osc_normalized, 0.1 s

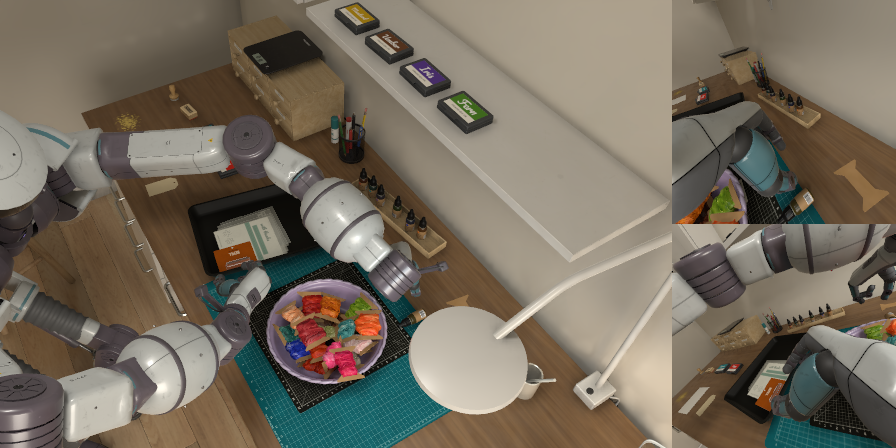R 561 135 169, -64 57 -52, 67 75 0, 27, tips 21 25 153, 22 91 154, 9 54 93. L 965 256 113, 29 15 -94, 46 -89 0, 26, tips 22 -26 153, 22 -90 155, 9 -54 93. Camera 1001 -659 1359, -16 64 -76, 97 24 0

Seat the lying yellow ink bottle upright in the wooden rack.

[0.000, 0.000, 0.000, 0.000, 0.000, 0.000, 0.55, 0.000, 0.000, 0.000, 0.000, 0.000, 0.000, 0.000, 0.000, 0.000, 0.022, -0.078, -0.028, 0.013, -0.021, 0.125, 0.57, 0.000, 0.000, 0.000, 0.000, 0.000, 0.000, 0.000, 0.000, 0.000]
